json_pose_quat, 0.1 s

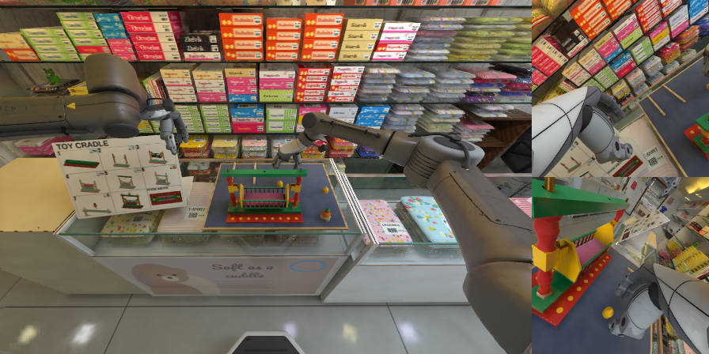R 712 -89 981, -1 0 -100, -2 100 0, 45, tips 14 20 134, 26 82 136, 6 82 135, -11 44 71. L 614 274 1179, 0 1 -100, -100 -1 0, 49, tips 13 -18 134, 25 -84 135, 7 -84 136, -11 -43 71. Base. Head 0 43. Camera 140 1 1484, 73 0 -68, 0 -100 0
{"right": {"position": [0.712, -0.089, 0.981], "rotation": [0.003, 0.008, -1.000, 0.002], "gripper": 0.045, "thumb": [0.014, 0.020, 0.134], "index": [0.026, 0.082, 0.136], "middle": [0.006, 0.082, 0.135], "ring": [-0.011, 0.044, 0.071]}, "left": {"position": [0.614, 0.274, 1.179], "rotation": [0.000, -0.710, 0.704, 0.003], "gripper": 0.049, "thumb": [0.013, -0.018, 0.134], "index": [0.025, -0.084, 0.135], "middle": [0.007, -0.084, 0.136], "ring": [-0.011, -0.043, 0.071]}, "base": [0.000, 0.000, 0.000], "head": [0.000, 0.749]}

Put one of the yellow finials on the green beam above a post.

{"right": {"position": [0.721, -0.072, 0.963], "rotation": [0.001, 0.080, -0.997, 0.001]}, "left": {"position": [0.614, 0.275, 1.179], "index": [0.025, -0.083, 0.135], "middle": [0.007, -0.083, 0.136]}, "head": [0.003, 0.749]}
